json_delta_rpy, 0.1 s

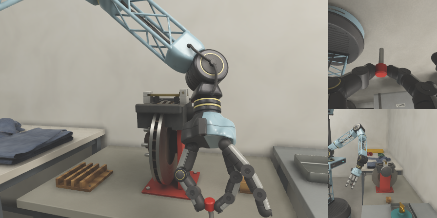R 536 -260 169, -36 -24 -90, 32 -94 12, 14, tips 0 -23 175, 30 94 176, 0 15 178, -30 95 176. Base. Camera 168 -444 414, 77 62 -15, 63 -78 -2

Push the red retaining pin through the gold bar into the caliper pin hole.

{"arm": {"position": {"x": 8.1, "y": 9.1, "z": 14.8}, "rotation": {"roll": -2.1, "pitch": -4.6, "yaw": 1.7}, "grip": 0.00}}
